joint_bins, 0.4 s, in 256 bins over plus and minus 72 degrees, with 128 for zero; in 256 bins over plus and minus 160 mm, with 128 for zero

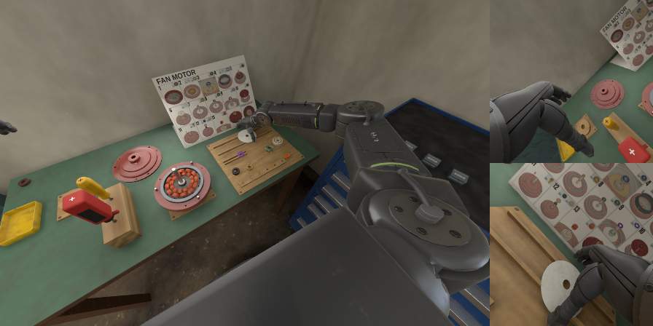R joints 74 51 -96 75 71 -30 21, 636 -303 18, 5 2 -100, 97 24 5, 81, tips 12 -17 100, 18 96 100, 3 97 102, -10 96 98, -24 95 81. L joints 147 61 -128 113 91 -68 49, 502 270 347, 0 0 -100, -100 0 0, 81, tips 13 10 103, 18 -89 104, 3 -90 105, -11 -90 102, -24 -88 86. Torso joints 710. Base. Camera 120 -34 564, 53 -27 -80, -46 -89 0

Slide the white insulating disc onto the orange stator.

127 128 128 127 128 129 128 255 128 128 128 128 126 128 128 126 128 128 128 128 128 128 128 128 128 128 128 128 128 128 255 128 128 128 128 128 128 128 128 128 128 128 128 128 128 128 128 128 128 128
